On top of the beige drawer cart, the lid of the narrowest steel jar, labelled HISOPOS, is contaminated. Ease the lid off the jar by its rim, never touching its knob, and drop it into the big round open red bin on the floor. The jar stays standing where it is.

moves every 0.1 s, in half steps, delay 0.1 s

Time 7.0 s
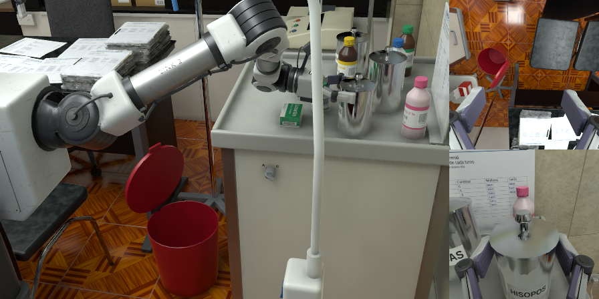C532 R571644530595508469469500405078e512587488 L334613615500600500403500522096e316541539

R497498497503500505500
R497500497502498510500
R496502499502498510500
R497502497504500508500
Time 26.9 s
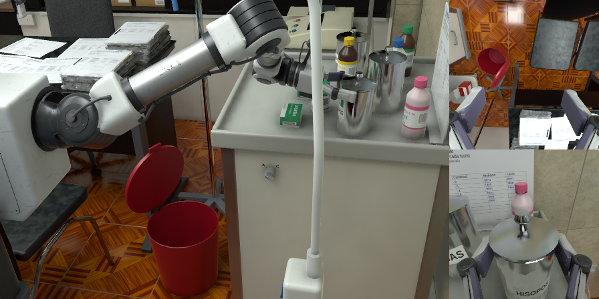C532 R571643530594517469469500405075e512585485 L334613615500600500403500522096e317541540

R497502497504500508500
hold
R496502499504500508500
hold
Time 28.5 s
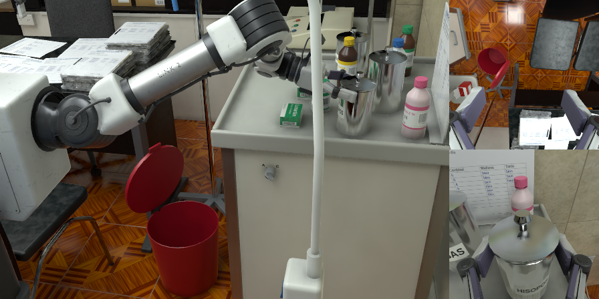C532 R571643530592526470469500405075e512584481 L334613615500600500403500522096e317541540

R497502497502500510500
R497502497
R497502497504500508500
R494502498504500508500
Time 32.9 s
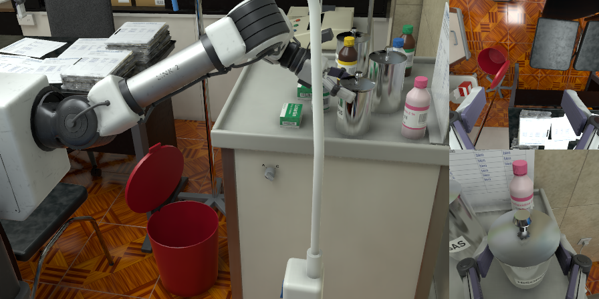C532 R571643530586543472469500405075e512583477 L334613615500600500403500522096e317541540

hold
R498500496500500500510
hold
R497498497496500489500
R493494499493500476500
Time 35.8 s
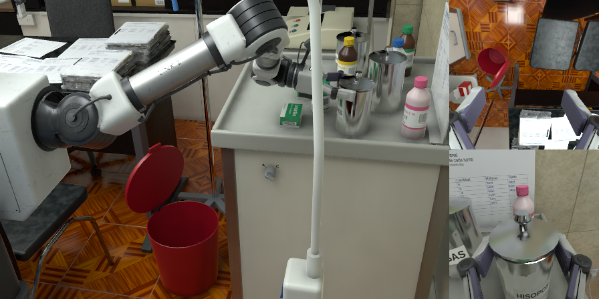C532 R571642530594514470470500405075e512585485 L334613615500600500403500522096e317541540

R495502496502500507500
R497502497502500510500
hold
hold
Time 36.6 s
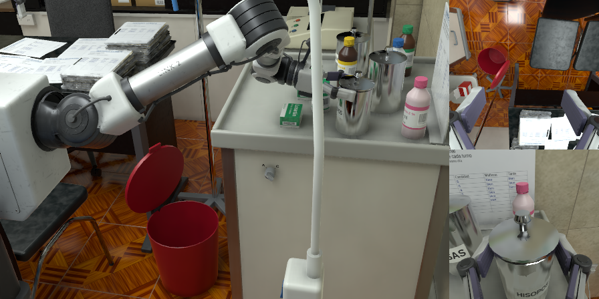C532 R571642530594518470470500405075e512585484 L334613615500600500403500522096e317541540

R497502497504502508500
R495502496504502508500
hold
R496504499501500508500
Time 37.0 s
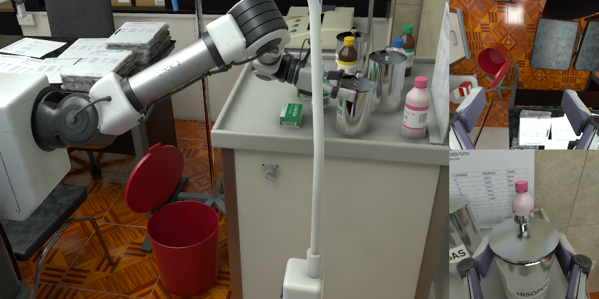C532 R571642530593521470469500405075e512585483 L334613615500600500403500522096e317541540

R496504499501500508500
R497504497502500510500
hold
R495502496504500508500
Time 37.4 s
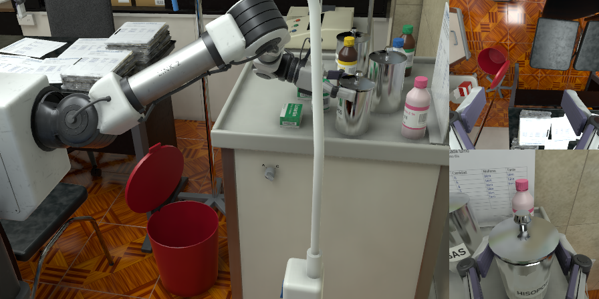C532 R571642530593523470469500405075e512584483 L334613615500600500403500522096e317541540

R495504496504500508500
hold
R497504497502500510500
hold
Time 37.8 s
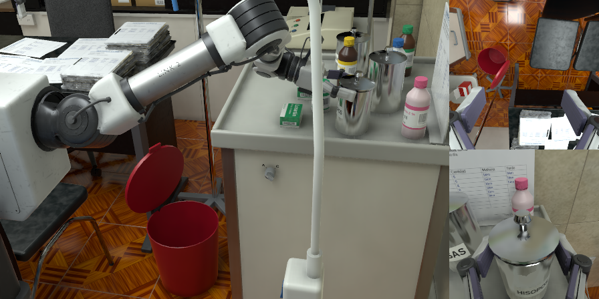C532 R571642530592525470469500405075e512584482 L334613615500600500403500522096e317541540

R497504497502500510500
hold
R495504496504500508500
R497504497504500508500
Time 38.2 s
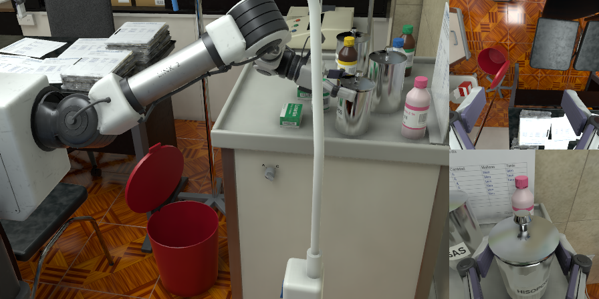C532 R571642530592527470469500405075e512584481 L334613615500600500403500522096e317541540

R497504497502500510500
hold
R497504497504500508500
R497504497504500508500
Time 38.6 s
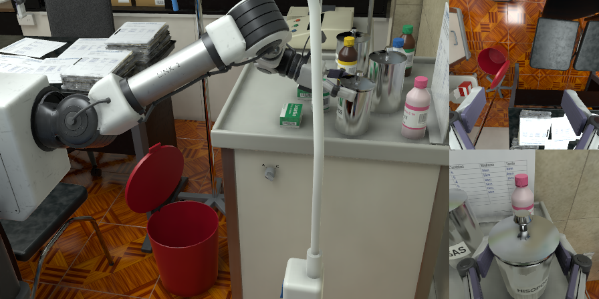C532 R571642530591529471469500405075e512584480 L334613615500600500403500522096e317541540

hold
R497504497501500508500
R497504497502500510500
hold
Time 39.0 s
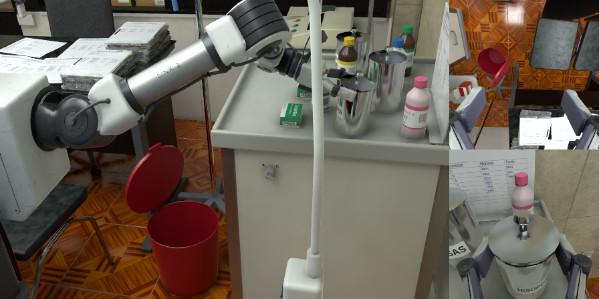C532 R571642530590531471469500405075e512584480 L334613615500600500403500522096e317541540

R495504496504500508500
R495504496504500508500
hold
R497504497502500510500
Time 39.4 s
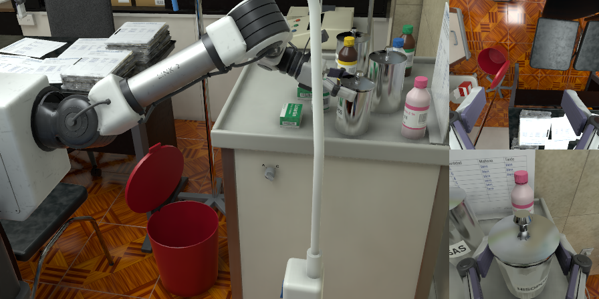C532 R571642530590534471469500405075e512584479 L334613615500600500403500522096e317541540

hold
R497504497502500510500
hold
R497504497504500508500
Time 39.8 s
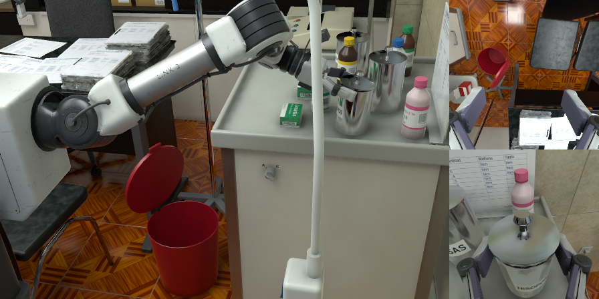C532 R571642530589536471469500405075e512583478 L334613615500600500403500522096e317541540

R495504496504500508500
R497504497504500508500
R497504497504500508500
R497504497502500510500
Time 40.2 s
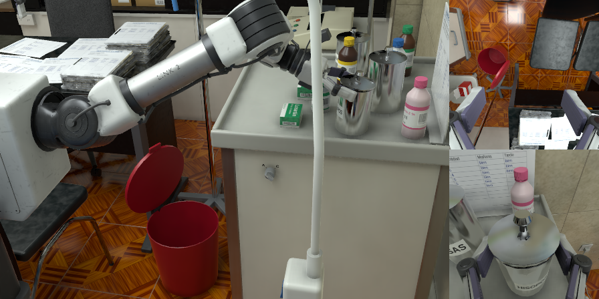C532 R571642530588538472469500405075e512583477 L334613615500600500403500522096e317541540

hold
R496504499504500508500
R494504498504500508500
R497504497504500508500
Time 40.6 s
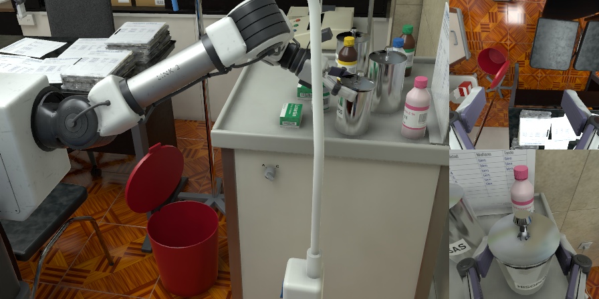C532 R571642530587540472469500405075e512583477 L334613615500600500403500522096e317541540

R497504497504500508500
R497504497504500508500
R496504499504500508500
R496504499502500510500
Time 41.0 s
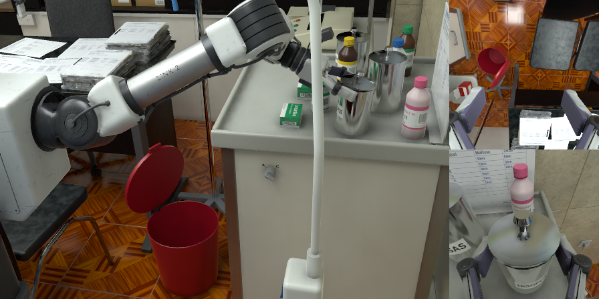C532 R571642530586542472469500405075e512583476 L334613615500600500403500522096e317541540

hold
R497504497504500508500
R495504496504500508500
R495504496504500508500
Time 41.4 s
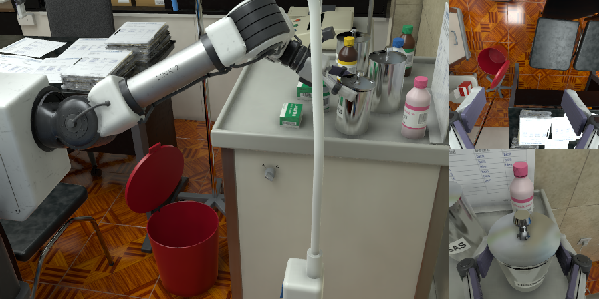C532 R571642530585544472469500405075e512583476 L334613615500600500403500522096e317541540

R497504497504500508500
R497504497502500504500
R498504499500500500500
R498504499498500496500
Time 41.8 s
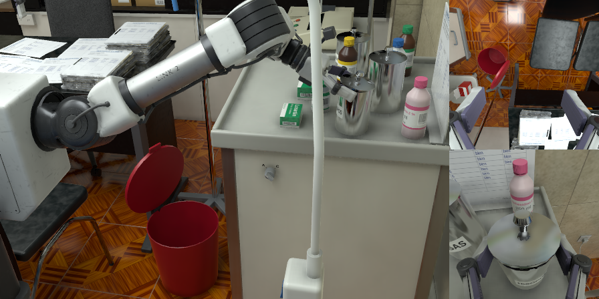C532 R571642530585546473469500405075e512583475 L334613615500600500403500522096e317541540

R500504497498500496500
R501502496499500494500
hold
hold
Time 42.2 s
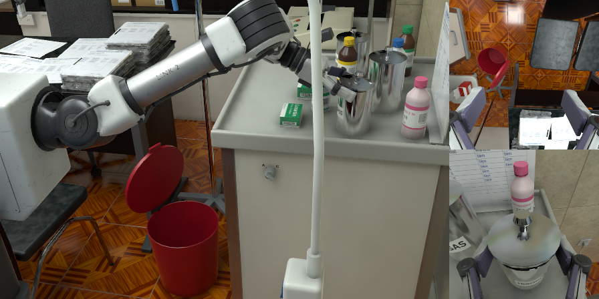C532 R571643530586542472469500405075e512583476 L334613615500600500403500522096e317541540

hold
R498500496500500500510
R498498496
R498500496
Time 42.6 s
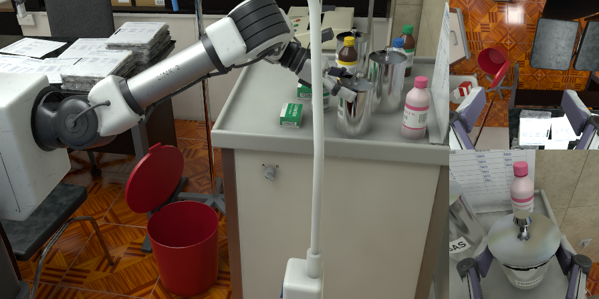C532 R571643530586543472469500405080e512583476 L334613615500600500403500522096e317541539

R497500497
hold
R496500499500500500492
R497500497
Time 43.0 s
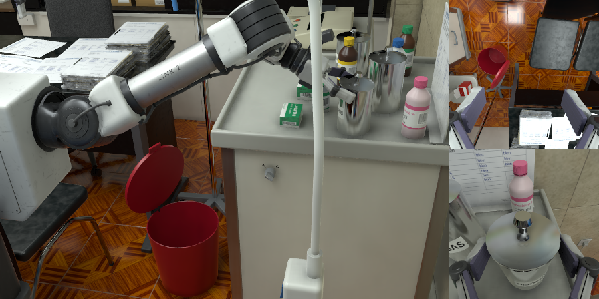C532 R571643530586543472469500405086e512583476 L334613615500600500403500522096e316541539

hold
hold
hold
hold
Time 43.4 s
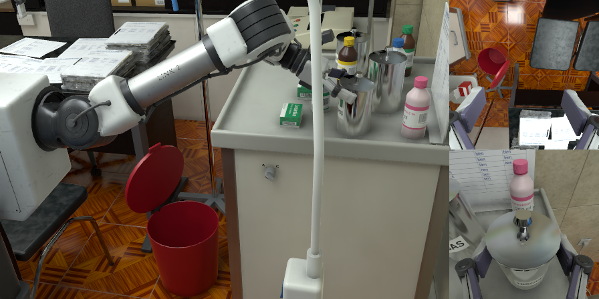C532 R571644530586543472469499405078e512583477 L334613615500600500403500522096e316541539

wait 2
R497498497501498498516
hold
R497498497500500500500
R497496497
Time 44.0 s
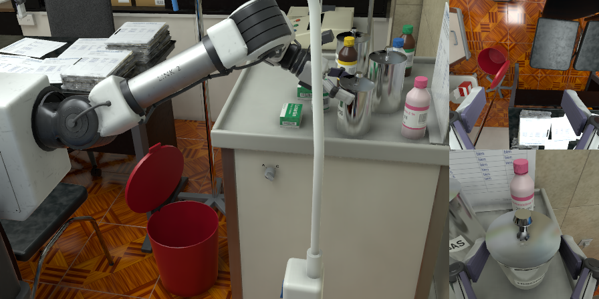C532 R571644530586543473470500405094e513584476 L334613615500600500403500522096e316541539

R498492496500500497500
R501486496498500490500
R504482495497500485500
R507480495494500482500
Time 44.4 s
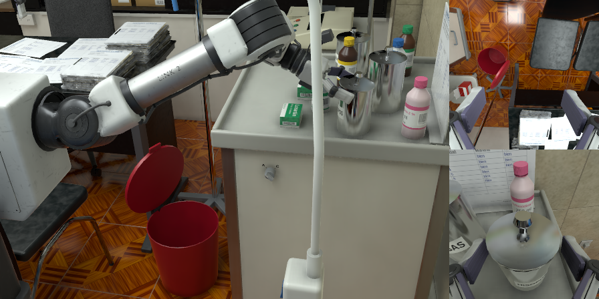C532 R571643530587541472470500405093e512584476 L334613615500600500403500522096e316541540

R507480495494500482500
R507480495494500482500
R505484497496500486500
R501490496
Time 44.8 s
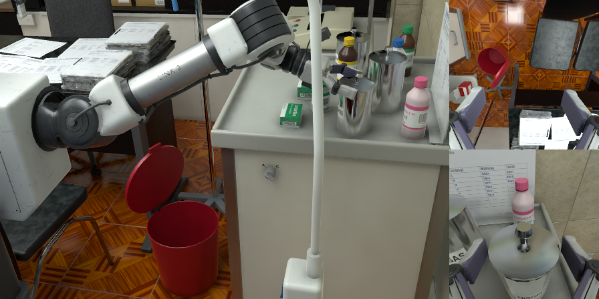C532 R573640530591529471469500405094e513584478 L334613615500600500403500522096e316541539

hold
hold
hold
R497498497501500498476
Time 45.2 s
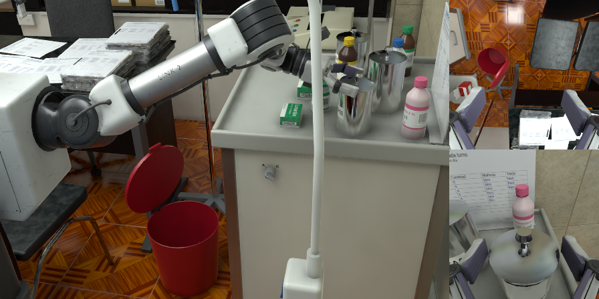C532 R574639530592526470469500405093e513584478 L334613615500600500403500522096e316541539

hold
hold
hold
hold
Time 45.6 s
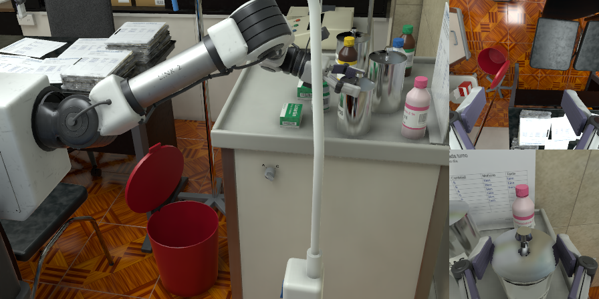C532 R574639530592526471469500405082e513585478 L334613615500600500403500522096e316541539

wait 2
R498496499
R500494497
R498490496
R497488497
R497486497498500499500
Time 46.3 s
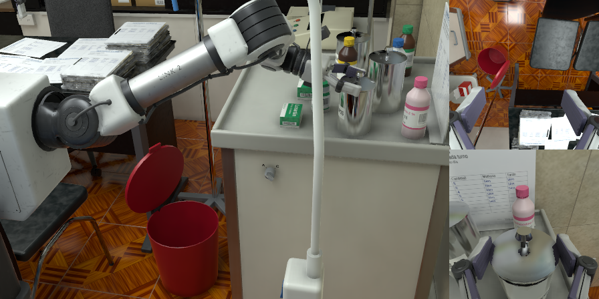C532 R574638530592526471469500405082e513584478 L334613615500600500403500522096e316541539

R497484497
R499484504
R500486510
R500490510
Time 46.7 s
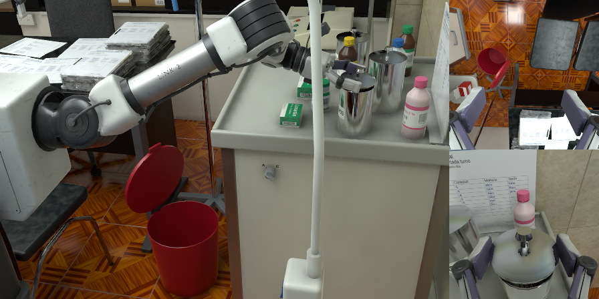C532 R574636530592525470469500405082e512583478 L334613615500600500403500522096e316541539

hold
hold
hold
hold
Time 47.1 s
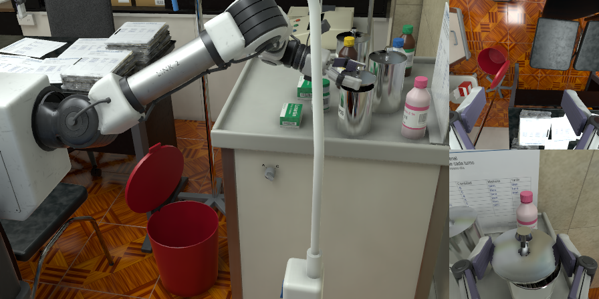C532 R574635532592525470469500405082e511582480 L334613615500600500403500522096e316541539

hold
R492478501
R484460507
R461456525
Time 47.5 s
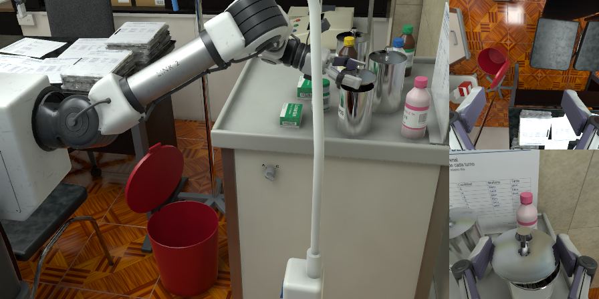C532 R574633532592525470470500405082e511582480 L334613615500600500403500522096e316541539

R439468546500498500500
R418482565499492504500
R408492574498486506500
R403498578498480506500
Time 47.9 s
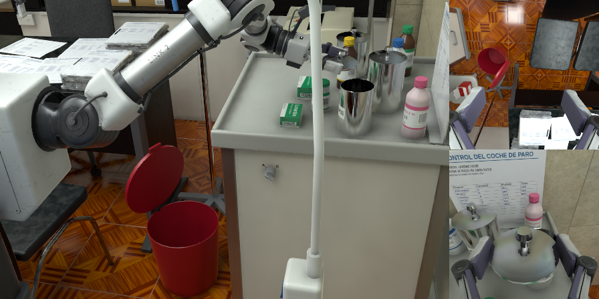C532 R562628542593526473473499404082e503572489 L334613615500600500403500522096e316541539

R403502578498478509500
R404502576498476509500
R405502578498476509500
R404506582498474509500
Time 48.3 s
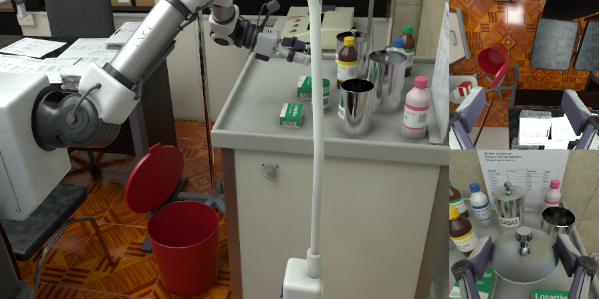C532 R544629557595530486487496401082e488561504 L334613615500600500403500522096e317541539

R406508583497472510500
R406510583497470510500
R406510583497470510500
R406512583497470510500
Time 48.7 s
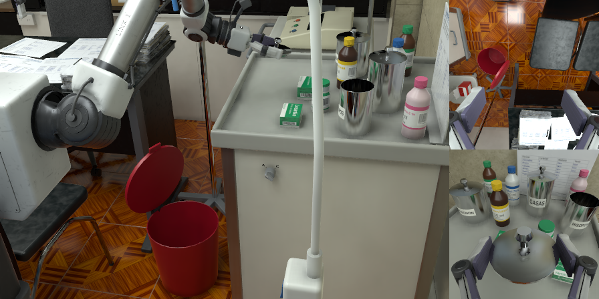C532 R526631573594535502504494400082e470555517 L334613615500600500403500522096e317541539

R407516584495468512500
R410516584495468512500
R409518586495466512500
R410520584498466512500
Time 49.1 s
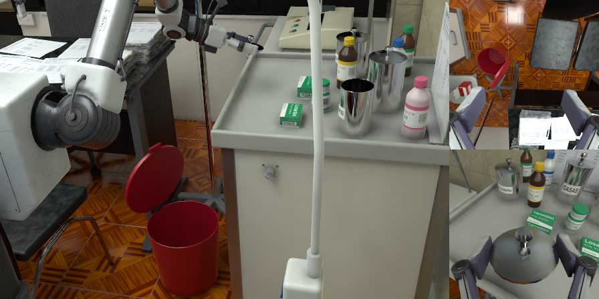C532 R509634590589541519524491403082e451554526 L334613615500600500403500522096e317541539

R412526585498466512500
R413532584497466510500
R417540582495466512500
R418546581495466512500
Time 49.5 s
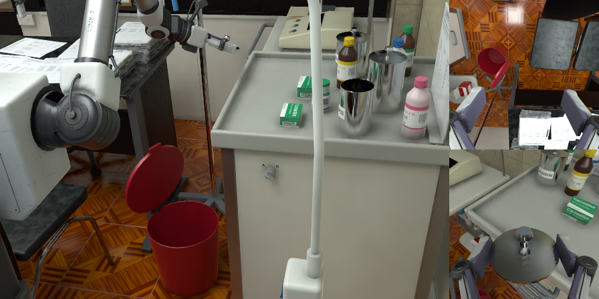C532 R492640606581547536544491411082e436556533 L334613615500600500403500522096e317541539

R423552582497468510500
R425558578497468510500
R428566575498468512500
R430570572498468512500
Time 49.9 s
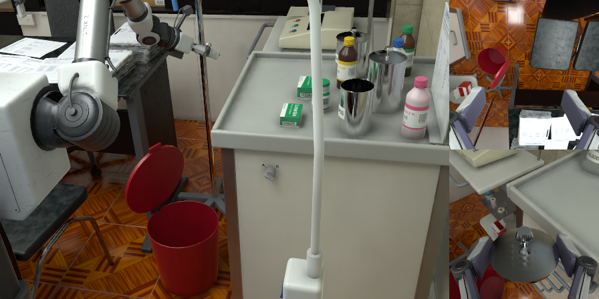C532 R477651622569553549562492422082e428564540 L334613615500600500403500522096e317541539

R434574570497470510500
R439578569498470509500
R441582568498472509500
R444586565498472509500
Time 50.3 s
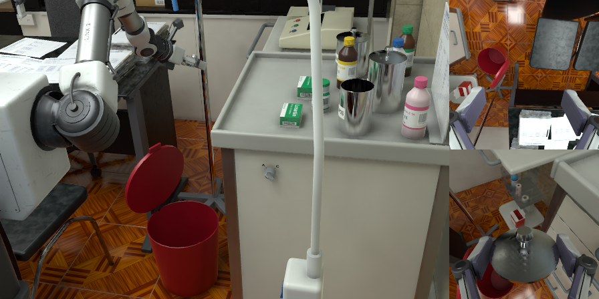C532 R463669637554559560577495436082e424579550 L334613615500600500403500522096e317541539

R445590564498474509500
R448590561499476507500
R449592559499478507500
R452592559501482506500
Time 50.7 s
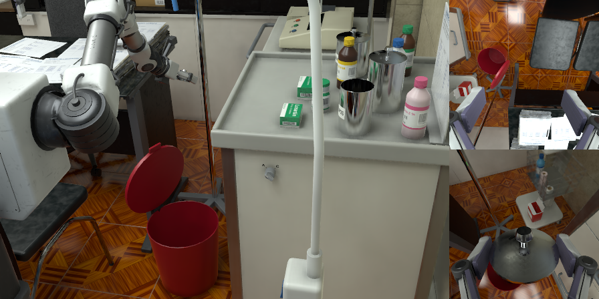C532 R453684648543562566585497447082e425592556 L334613615500600500403500522096e317541539

R453592557500488503500
R457584555502494501500
R461578551
R469562541
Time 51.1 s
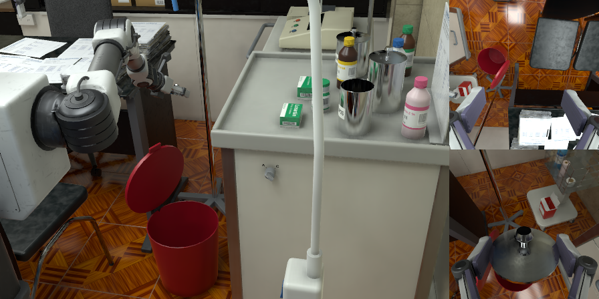C532 R444702660537564568588499453082e424614561 L334613615500600500403500522096e317541539

R476548529
R489526514
hold
R505496497
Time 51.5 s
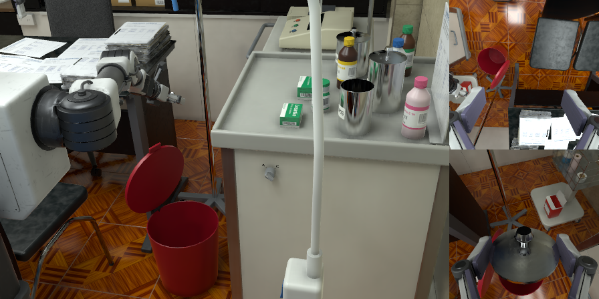C532 R439711665536564568588499453082e423635560 L334613615500600500403500522096e317541539

hold
hold
hold
hold
hold
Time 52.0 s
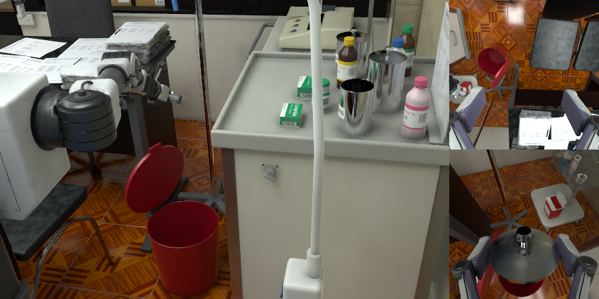C532 R440711666536563568589499454082e423636560 L334613615500600500403500522096e317541539

R503496490
R506496487
hold
hold
hold
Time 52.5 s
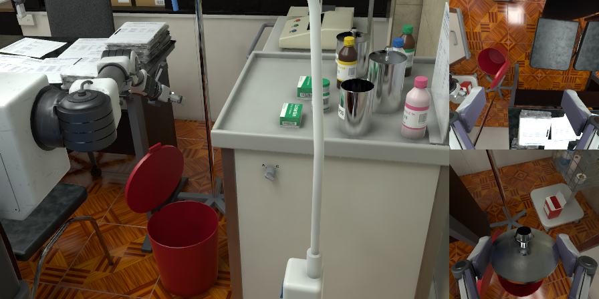C532 R440711665536563568589499454082e423635560 L334613615500600500403500522096e317541539

hold
R501502493 L501504496
R501510493e501522498 L501512496e502520510
R501522493e503532500 L501522496e502532510
R501530493e503542500 L501532498e502544510
